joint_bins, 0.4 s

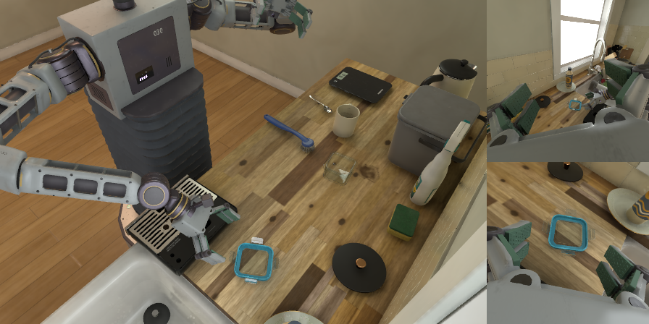R joints 107 67 -123 114 -124 28 45, 650 -247 78, 68 32 -66, 41 -91 -3, 112. L joints 55 59 -19 132 -101 52 39, 517 121 477, 67 -73 -14, -66 -67 33, 112. Torso joints 365. Camera 979 -555 876, -44 50 -74, 76 65 -1

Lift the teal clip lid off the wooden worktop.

106 104 137 89 161 96 81 254 125 129 129 130 128 126 128 255 131
